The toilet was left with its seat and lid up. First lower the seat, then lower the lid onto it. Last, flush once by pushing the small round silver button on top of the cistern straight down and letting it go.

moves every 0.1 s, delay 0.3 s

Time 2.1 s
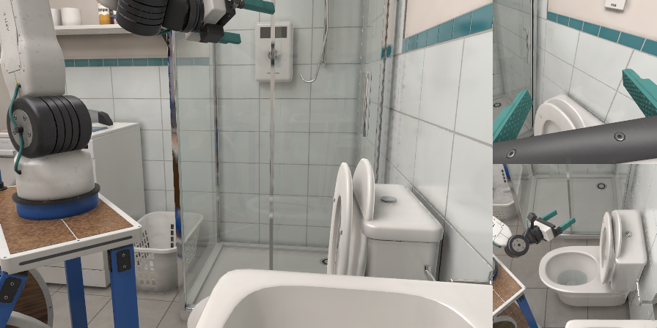C512 R504469453582507557555461426110

hold
R507502501498501500500
R518506503496502501500
R531511505493503502500
R541516507489505503500
R546521510486506504500
R546524512485507505500
R545527514484507506500
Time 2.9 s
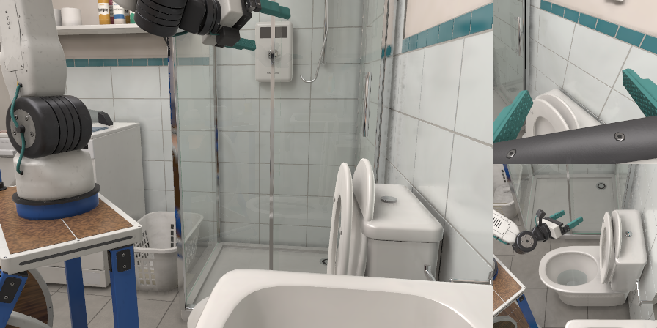C512 R514473455584513553553456427110

R542529516482507507460
R539532518481507508460
R535535520480506509472
R531538523479506510500
R526539525478505511500
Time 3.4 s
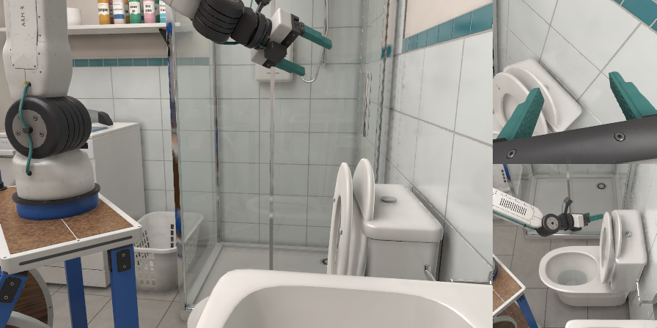C512 R539487463587536534550440437070

R520541527478504513500
R514542529478503513500
R509542531479501513500
R505542532481500513500
R503542532484500513500
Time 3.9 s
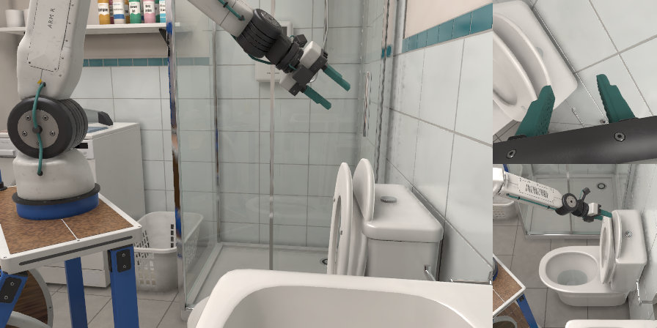C512 R554509477578562506559430460052

R503542532486499512500
R504543530489498509500
R506542527494497507500
R507537519497497505500
R506530509498499504500
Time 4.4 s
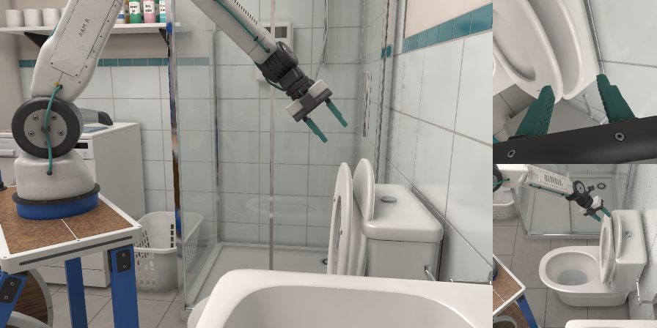C512 R557533495562577483575436483052

R504518504
R501507501
hold
hold
R501501500
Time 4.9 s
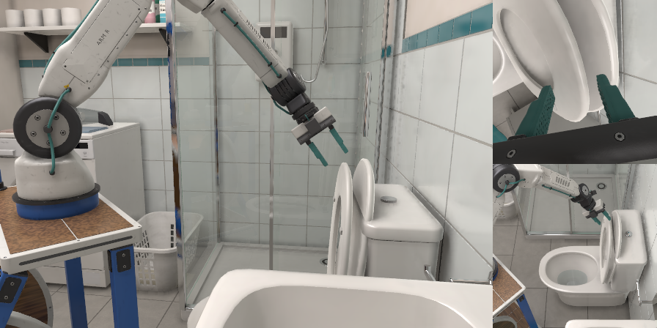C512 R560549502556580481580441488052

R505506499
R510512497
R513515496
R513516496500500500489
R511514497
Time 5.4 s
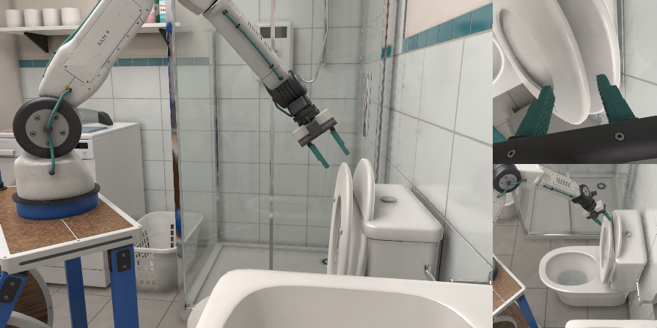C512 R561551502556580481580441488052

R507512497
R498506499
R488502502
R474500505
R463502506
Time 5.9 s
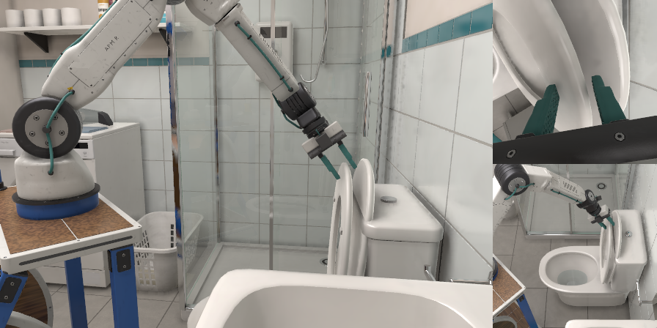C512 R567558500556580481580441488041

R455505507
R450508508500500500500
R448511508500500499500
R448514508
R449518508500500499500
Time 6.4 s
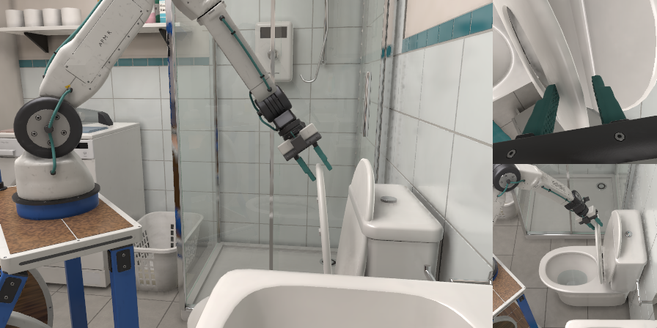C512 R548560503557580481580441488041

R450521507
R451524507500500499500
R453527507499500499500
R455530507499500499500
R457532507500500499500
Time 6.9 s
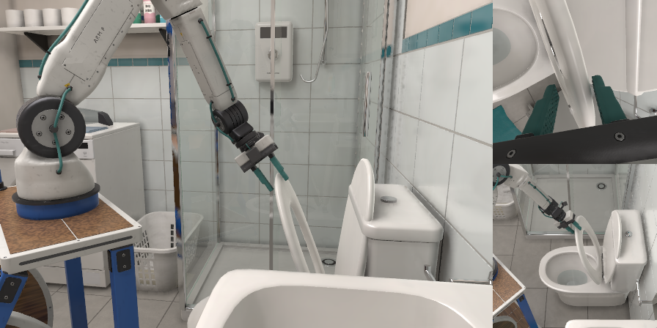C512 R519569507559578481578439488042

R458535506501500499500
R460537506501500499500
R462538506501499499500
R464539506501499498506
R467543505501499498500
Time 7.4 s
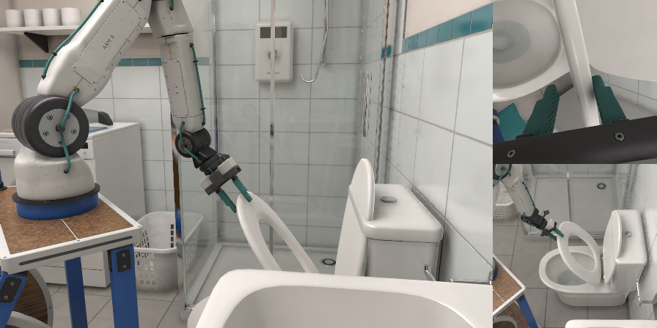C512 R495586510561577481576436489042

R470545505502498499512
R473547504502498499500
R475548504502498499507
R478549503502498499500
R481550503502499499500
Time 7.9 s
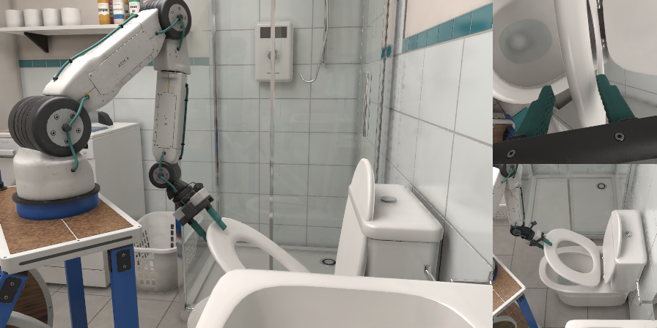C512 R476610513565575484574434489053

R483551502502499499500
R486551502501498499500
R489550502
R491547501501499500500
R494539501
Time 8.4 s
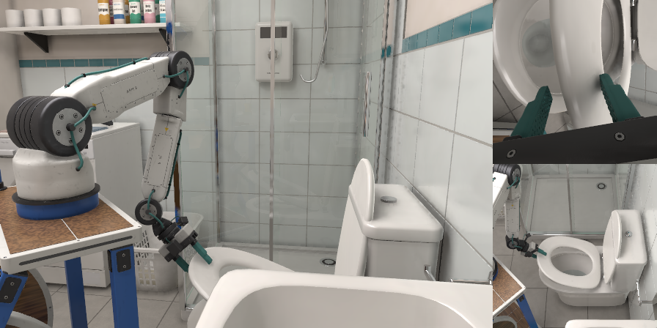C512 R465638515567573488572432489059

R497531501
R498525500
R499519500
R498513500
R497508500
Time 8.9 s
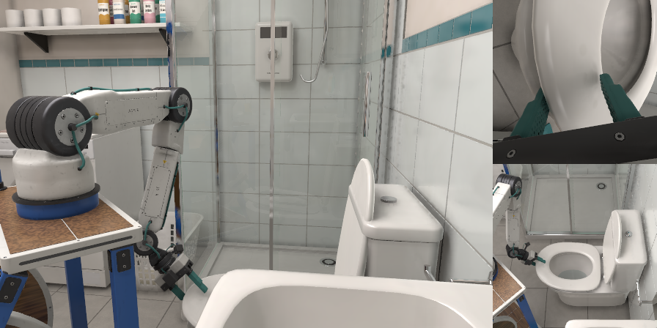C512 R462660515568573490572432489060

R498505500
R498504500
R498503500
R498502501
R498502501
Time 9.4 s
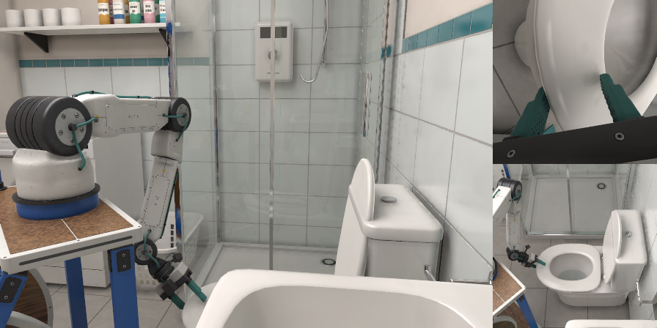C512 R461667515568573490572432489060

R499503501
R499503500
R499502500
hold
hold
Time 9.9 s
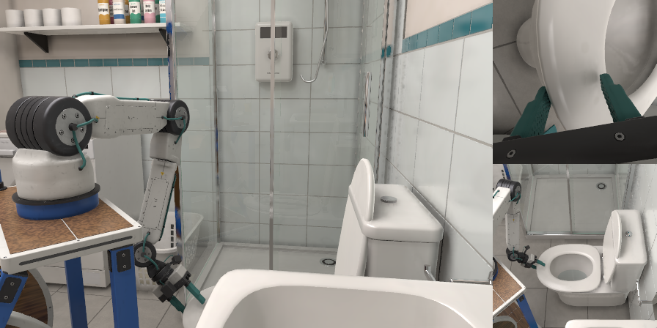C512 R460669516568573490572432489060

R493494501
R488486502
R492478502
R499470500
R508462499
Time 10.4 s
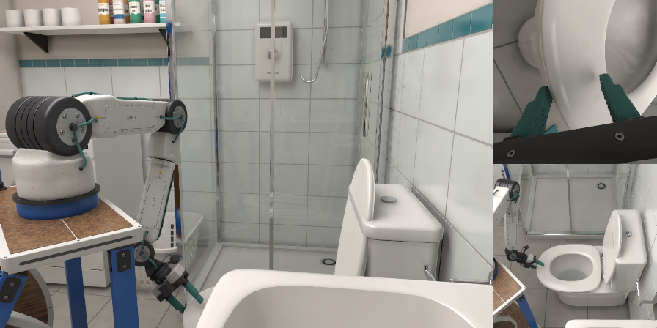C512 R457667516567573490572432489059

R516455498
R522453496500501501500
R525454496499501501500
R527455496
R528456496499501501500
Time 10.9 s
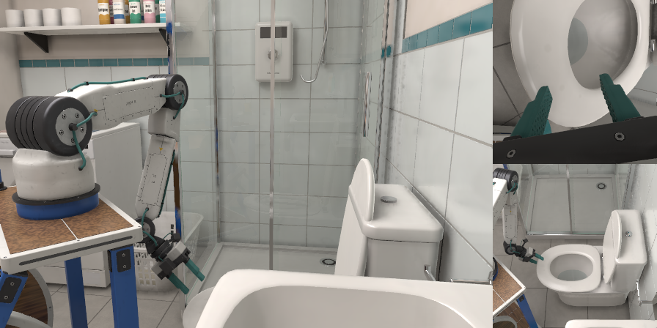C512 R461647516567573490573432489059

R530457496
R531458496499501501500
R531458495498502501500
R532458495499502501495
R532459495499501502500
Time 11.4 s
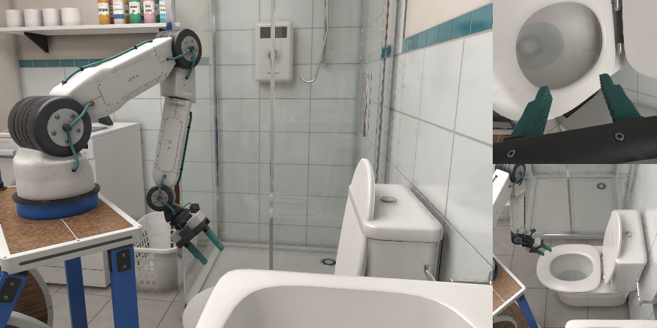C512 R477622514565575488574434489059

R533460495498501502500
R534461495
R535461495499502501500
R536461495499502502500
R536462495499501502500
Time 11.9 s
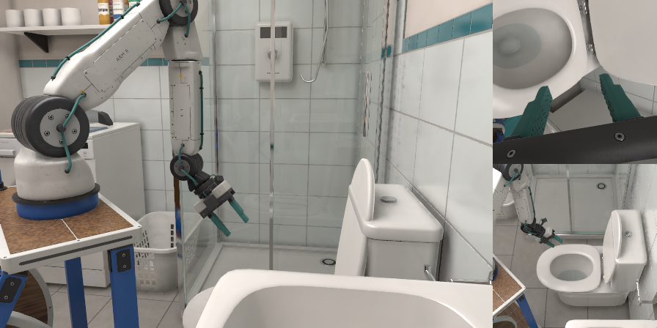C512 R495599511562577484576436489054

R537463495499501501500
R538464495499501501500
R538465494
R539465494499500501500
R540466494499500502500
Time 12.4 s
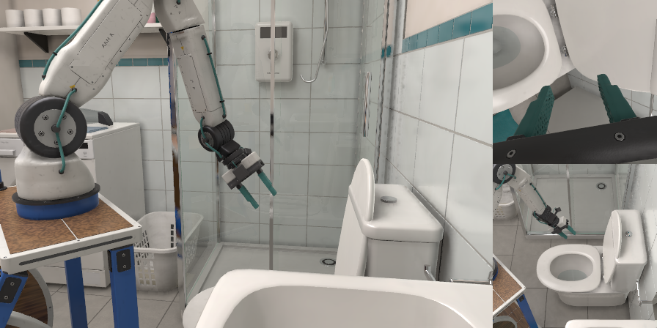C512 R515578508560578482578438488054

R541468494
R543470494500500501500
R544472494
R545474493
R546477493500500500500
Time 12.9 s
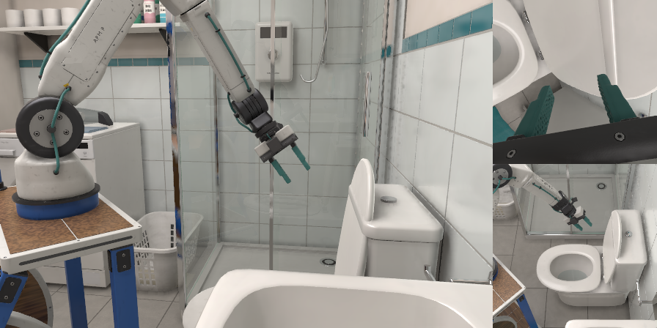C512 R538559505557580481579440488054

R547482493
R544488493
R536493494500500500500
R527497496
R514499498
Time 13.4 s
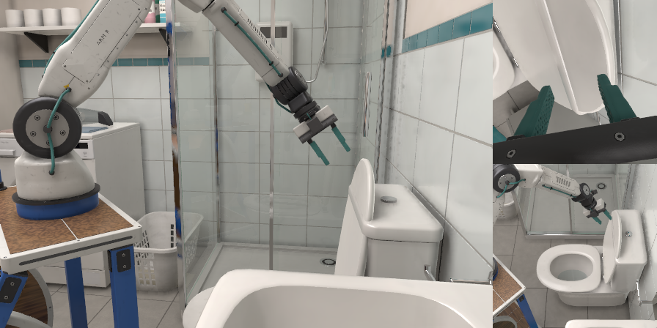C512 R563547502556580481580441488054

R504500500
hold
hold
R504506498
R509513497
